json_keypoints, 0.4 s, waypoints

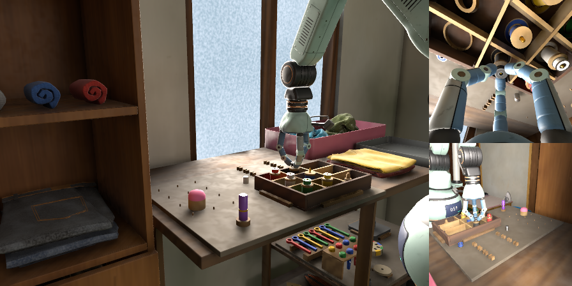R 384 -189 82, 1 -1 -100, 36 93 -1, 15, tips 0 -15 146, 14 8 146, -13 7 146. Base. Camera 1 731 366, 57 -79 -23, -81 -59 -2
{"arm": {"points": [382.9, -188.2, 201.9, 377.5, -205.5, 82.0, 390.0, -173.0, 81.8], "thumb": [0.0, -15.1, 146.0], "index": [14.1, 8.0, 146.3], "middle": [-13.0, 7.4, 146.4]}, "base": [0.0, 0.0, 0.000]}

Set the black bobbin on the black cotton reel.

{"arm": {"points": [382.9, -188.2, 197.9, 380.2, -198.7, 77.9, 387.4, -179.8, 77.8], "thumb": [0.0, -12.6, 145.0], "index": [10.6, 6.5, 144.8], "middle": [-9.5, 5.9, 144.9]}}
